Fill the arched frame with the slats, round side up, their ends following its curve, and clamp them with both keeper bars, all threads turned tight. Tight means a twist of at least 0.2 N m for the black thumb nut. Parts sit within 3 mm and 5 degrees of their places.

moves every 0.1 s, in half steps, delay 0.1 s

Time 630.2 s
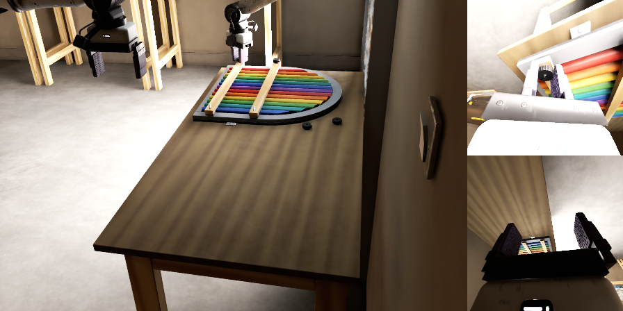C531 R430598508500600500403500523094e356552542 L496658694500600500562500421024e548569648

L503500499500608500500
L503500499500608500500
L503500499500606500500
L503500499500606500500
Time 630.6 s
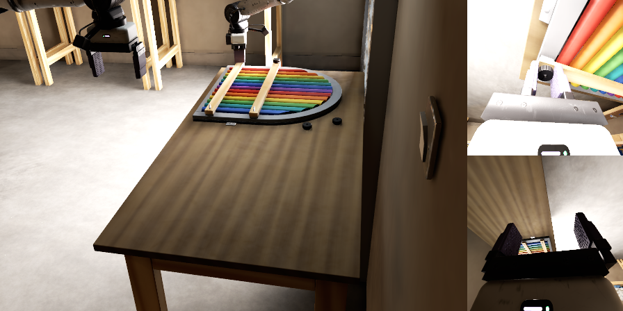C531 R430598508500600500403500523094e356552542 L496658694500600500485500401024e547574643

L503500497500608500500
L503500497500608500500
L501500496500606500500
L501500496500606500500
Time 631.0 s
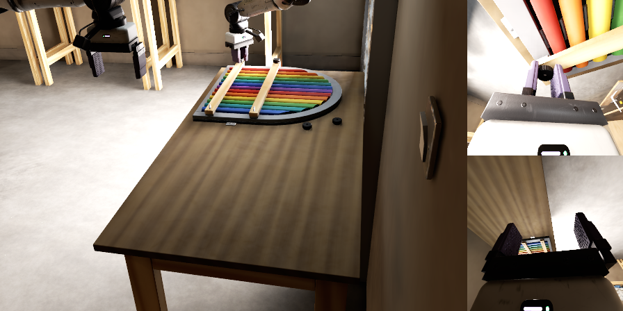C531 R430598508500600500403500523094e356552542 L496659694500600500418500443024e545579638

L501500496500606500500
L501500496500606500500e481530469
L501500496500606500500
L499500496500608500500
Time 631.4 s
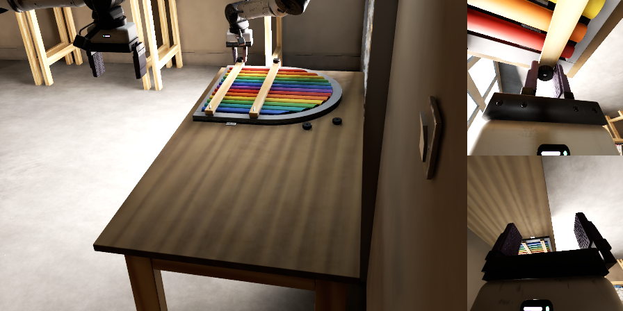C531 R430598508500600500403500523094e356552542 L496659694500600500402500521024e542585632

L499500496500608500500
L499500496500606500500
L499500496498606499500e484516484
L499500496498608499500e492508493
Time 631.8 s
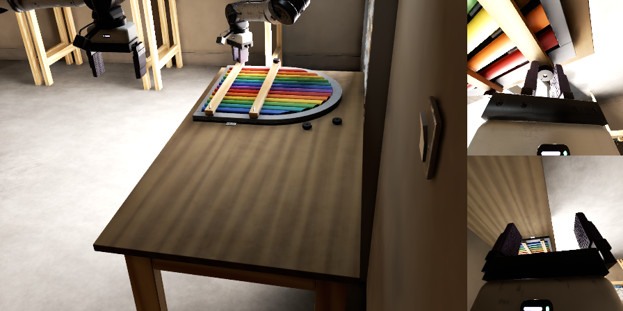C531 R430598508500600500403500523094e356552542 L496659694500600500448500585024e536591626

L499500497500602500500e497502497
L499500497500564500500
L501500498500524500500
hold
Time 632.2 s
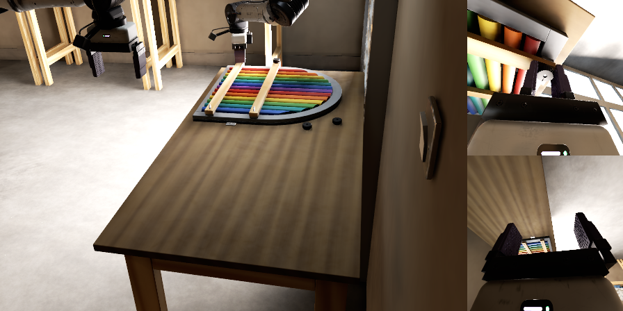C531 R430598508500600500403500523094e356552542 L496659694500600500503500600026e535592625

hold
L501500498500500500510
hold
hold
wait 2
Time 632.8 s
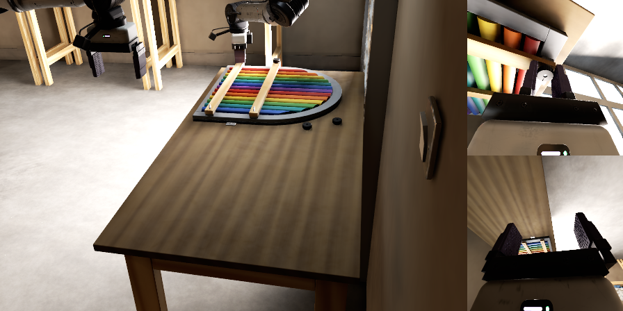C531 R430598508500600500403500523094e356552542 L496659694500600500503500600032e535592625

hold
L498496499
L498478499
L505462497
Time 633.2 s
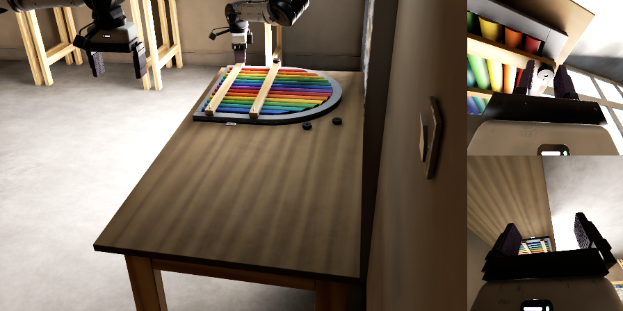C531 R430598508500600500403500523094e356552542 L496658694500600500503500600036e535592625

L535464494500490500500
L567476486500478500500
L589488478500470500500
L598496477499466502500
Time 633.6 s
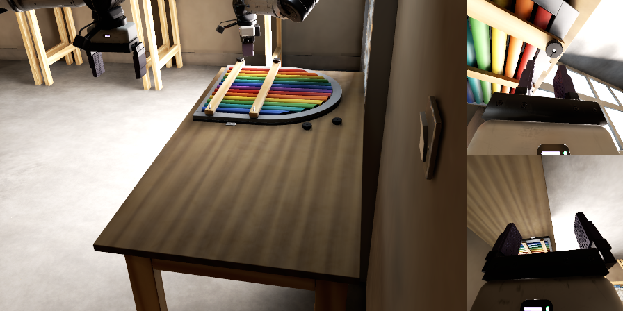C531 R431598508500600500403500523094e356552542 L506651692500600500492500600036e543588623

L600500477499466502500
L595502478500468500500
L569512482500478500500
L539524489500488500500
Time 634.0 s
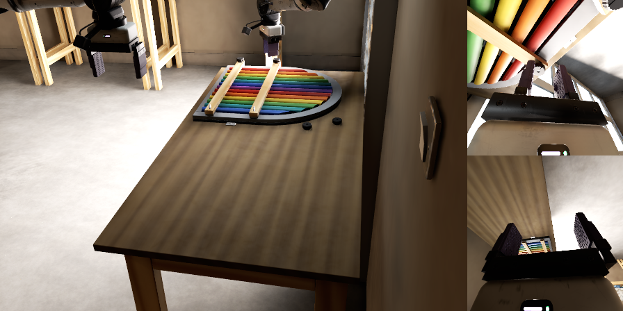C531 R431598508500600500403500523094e356552542 L527651687500600500468500595036e556579616

L516534497500494500500
L504536499
L500524500
hold
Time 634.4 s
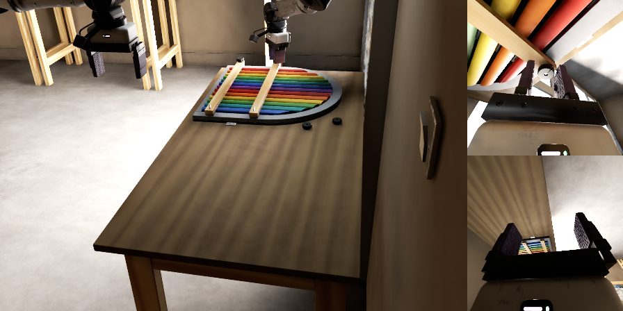C531 R430598508500600500403500523094e356552542 L530658686499600500465500594036e557579616

hold
L500500500500500500481
hold
hold
hold
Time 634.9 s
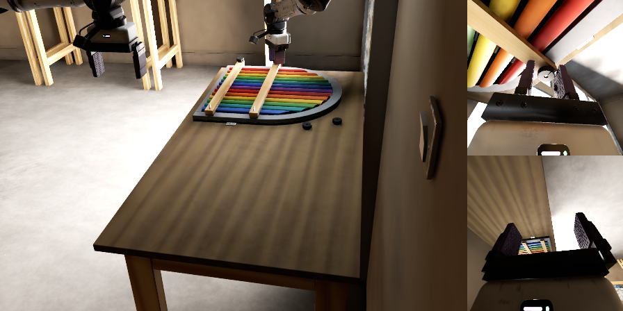C531 R430598508500600500403500523094e356552542 L530659686499600500465500594034e556579616

hold
hold
L501500498498504499500
L501500498498516499500
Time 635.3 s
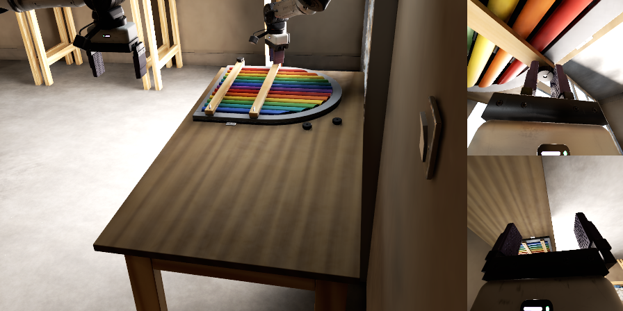C531 R430598508500600500403500523094e356552542 L530659686499600500465500594025e556579616

L501500498500530500490e506496502
L501500498500538500500
L503500499500540500500
L501500498500538500500
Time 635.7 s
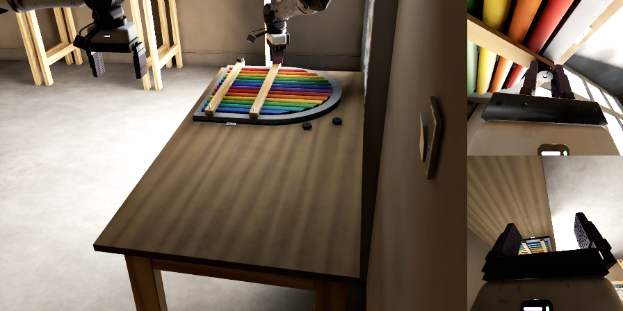C531 R431598508500600500403500523094e356552542 L530659686499600500485500599026e557579616

L501500498498532499500e500498500
L503500499498520499500
hold
hold
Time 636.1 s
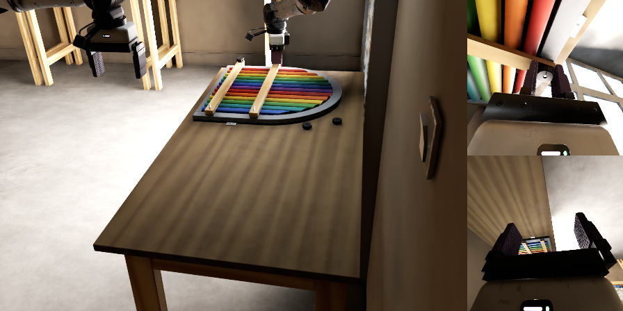C531 R430598508500600500403500523094e356552542 L530659686499600500503500600026e556579616

L503500497501502498510
L503500499501502498508
hold
L501500498500500500500
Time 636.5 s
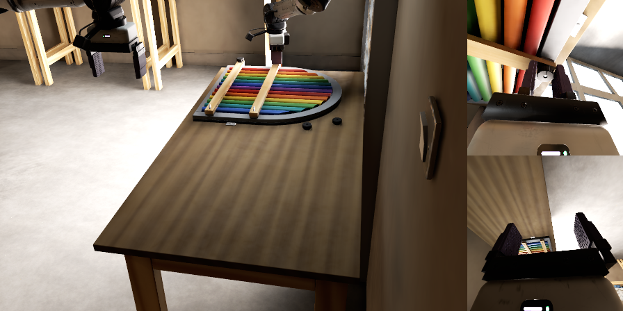C531 R430598508500600500403500523094e356552542 L530659686500600500504500600034e556579616

L498496499
L501480496
L506464487500498500500
L515464459500486500500
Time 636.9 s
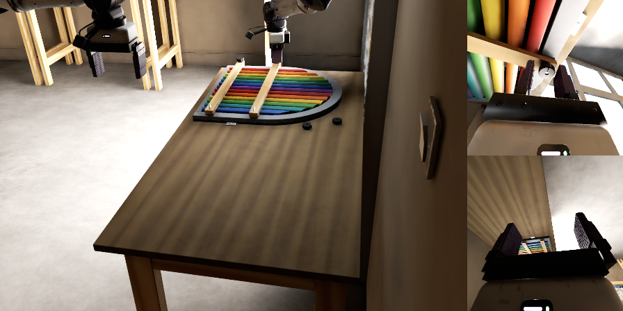C531 R430598508500600500403500523094e356552542 L530656685500600500504500600036e557579615

L523476428500474500500
L530490407500468500500
L533498403499466502500
L533500403499466502500
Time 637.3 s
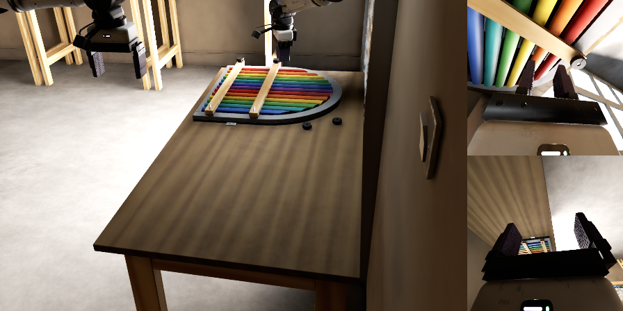C531 R430598508500600500403500523094e356552542 L536651669500600500484500599034e567570605

L534500402500468500500
L534500402500468500503
L532500401498466499500
L534500402498466499500
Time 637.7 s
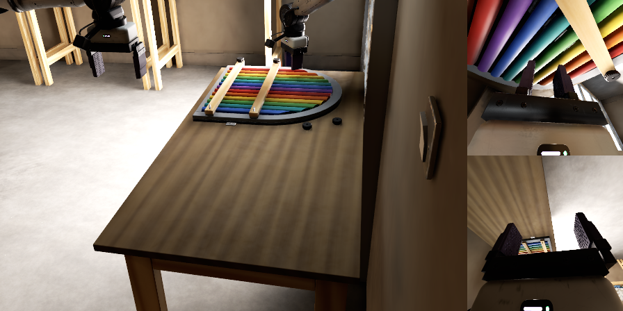C531 R431598508500600500403500523094e356552542 L544651648500600500460500592034e575558592

L534500402500468500500
L534500402500468500500
L533500403500468500500
L531500403499466502500
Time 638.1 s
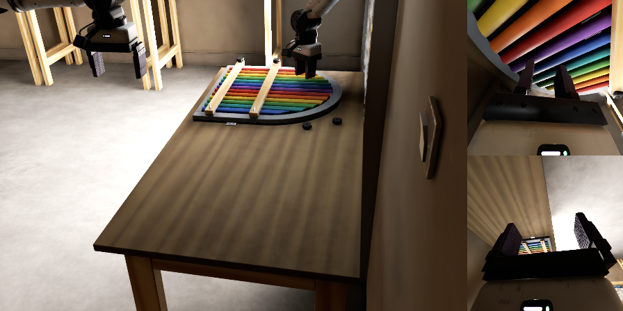C531 R431598508500600500403500523094e356552542 L551651626500600500438500578037e580544583

L532500401499466502500
L534500402500468500500
L534500402500468500500
L534500402500466500500
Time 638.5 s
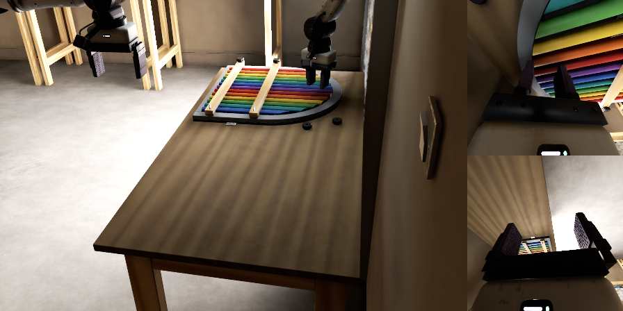C531 R431598508500600500403500523094e356552542 L558651604500600500420500560037e583533578

L533500403500466500500
L532500405498468499500
L530502411498470499500
L521508433500478500500
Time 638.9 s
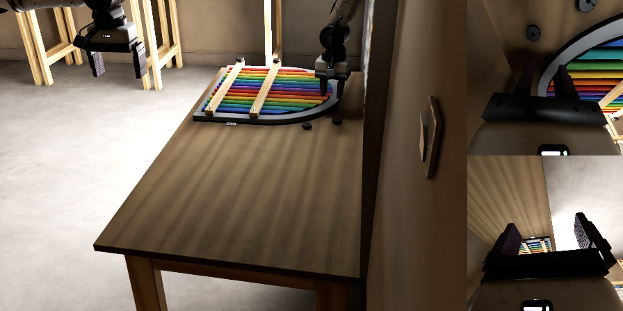C531 R431598508500600500403500523094e356552542 L566651583500600500408500538037e583526576

L513514458500488500500
L506512481500494500500
L502504494
hold
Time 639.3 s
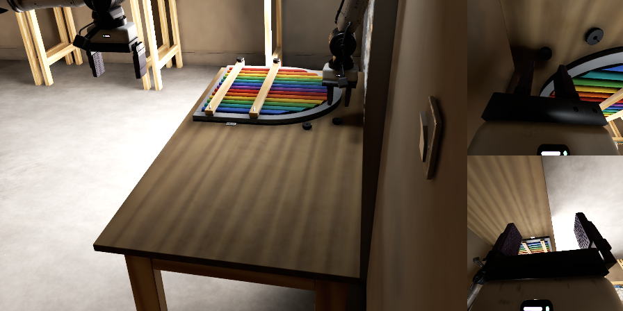C531 R430598508500600500403500523094e356552542 L568653575499600500404500530037e583526574

hold
L498518499
L498536499
L496548501
L498550499
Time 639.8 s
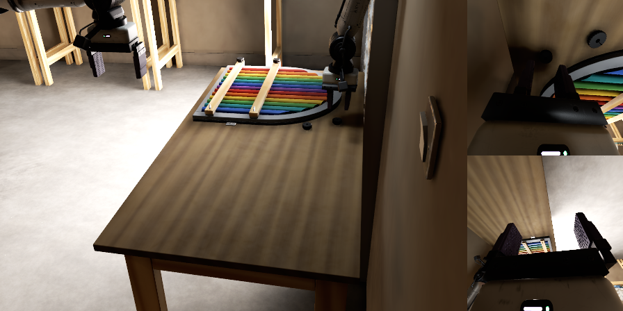C531 R431598508500600500403500523094e356552542 L568657575500600500404500530037e582530574

L500546500
L500538500501500498500
L500524500
L501512498
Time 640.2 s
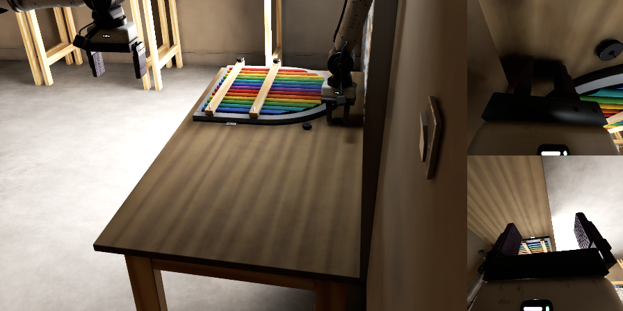C531 R431598508500600500403500523094e356552542 L568667575500600500404500530037e579540573

hold
hold
L500500500500500500463
L500500500
hold
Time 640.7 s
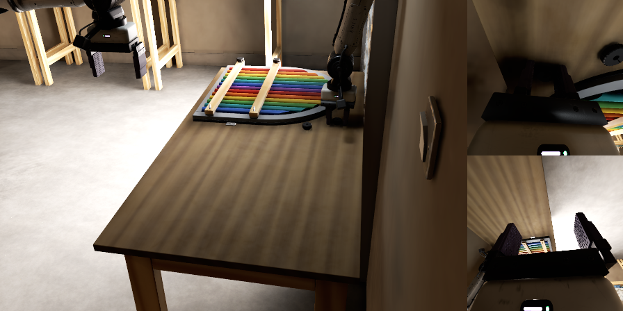C531 R430598508500600500403500523094e356552542 L568669575500600500404500530037e579542573

hold
hold
hold
hold
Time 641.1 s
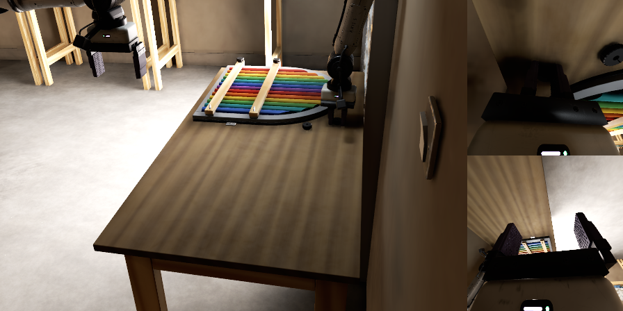C531 R430598508500600500403500523094e356552542 L568669575500600500404500530024e579542573

hold
L500478500
L500454500
L496430501
L487420502500494500500
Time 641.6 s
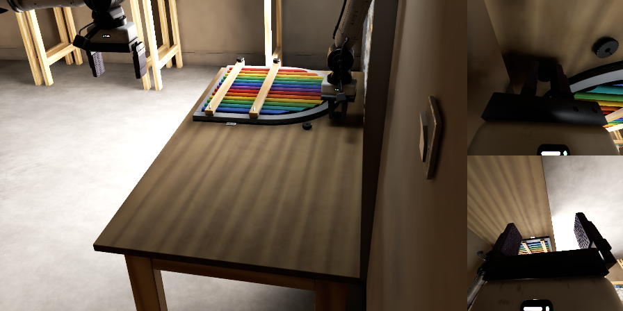C531 R431598508500600500403500523094e356552542 L568662575501600500405500530024e580537573

L468442507500462500500
L449472509499426502500
L431492512499406502500
L424498514500400500500
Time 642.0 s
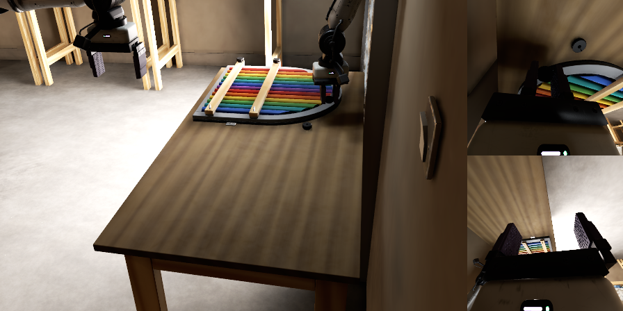C531 R430598508500600500403500523094e356552542 L560651576500600500400500492024e583526574

L420500514500398500500
L420500514500398500500
L420502514500398500500e490538493
L422502515500398500500
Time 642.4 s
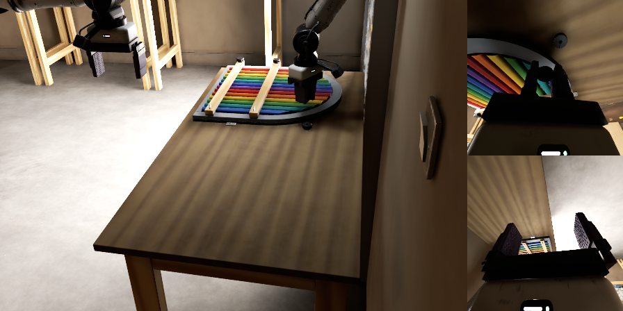C531 R431598508500600500403500523094e356552542 L542651579500600500435500424024e582532574

L420500512499398502500
L422500515500396500500
L422500513500396500500
L422500515500398500500
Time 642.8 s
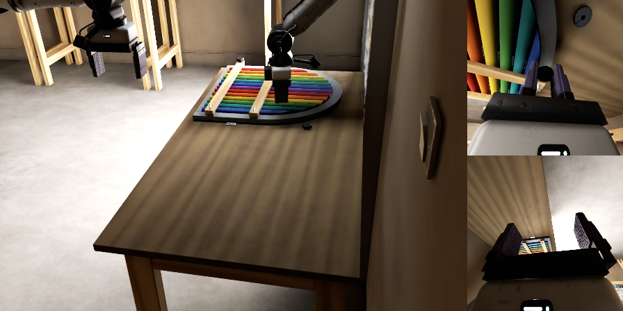C531 R431598508500600500403500523094e356552542 L525651582500600500507500400024e579542574

L422500515500398500500
L422500515500398500500
L420500514499398502500
L420502512499398502500e467568530
